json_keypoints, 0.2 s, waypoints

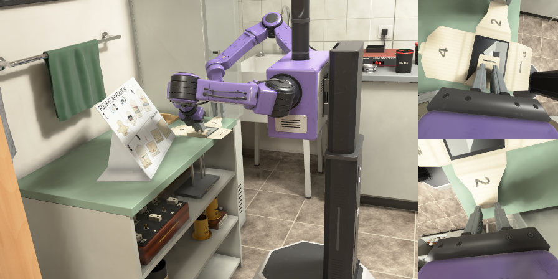R 464 -202 31, 0 -7 -100, 100 -6 0, 29. L 476 -15 30, -2 -59 -81, -100 4 -1, 15. Base. Camera -294 1541 626, 40 -85 -35, -91 -40 -8
{"right": {"points": [464.1, -194.0, 151.1, 439.5, -200.7, 31.3, 488.3, -203.8, 31.4]}, "left": {"points": [477.5, 56.2, 126.7, 457.8, -13.8, 29.7, 493.2, -15.4, 30.1]}, "base": [0.0, 0.0, 0.000]}

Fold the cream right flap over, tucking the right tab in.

{"right": {"points": [467.7, -171.9, 160.8, 443.4, -193.4, 43.1, 488.4, -196.2, 43.0]}, "left": {"points": [479.1, 55.1, 121.8, 458.8, -13.7, 24.0, 494.1, -15.3, 24.2]}, "base": [-0.1, 0.0, 0.000]}
